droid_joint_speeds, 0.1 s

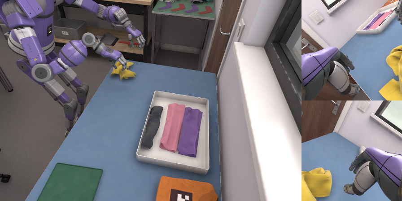R joints 48 27 -33 121 7 -80 43, 528 -111 119, 24 7 -97, 97 0 24, 39, tips 15 20 124, 21 74 126, 4 74 125, -13 75 122. L joints 62 41 -42 110 35 -63 27, 563 134 124, 17 -6 -98, -91 36 -19, 42, tips 15 -18 124, 21 -76 125, 4 -76 125, -13 -76 122. Torso joints 431. Base. Camera 890 -1004 762, -13 71 -69, 98 21 3

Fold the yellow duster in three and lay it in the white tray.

[-0.09, 0.02, -0.01, 0.11, -0.06, -0.02, 0.04, 0.59, 0.000, 0.000, 0.000, 0.000, 0.000, 0.000, 0.000, 0.000, 0.000, 0.000, 0.000, 0.000, 0.09, 0.04, -0.06, -0.13, 0.41, 0.12, -0.42, 0.56, 0.000, 0.000, 0.000, 0.000, 0.000, 0.000, 0.000, 0.000, 0.000, 0.000, 0.000, 0.000, 0.000, 0.000, 0.000, 0.00]
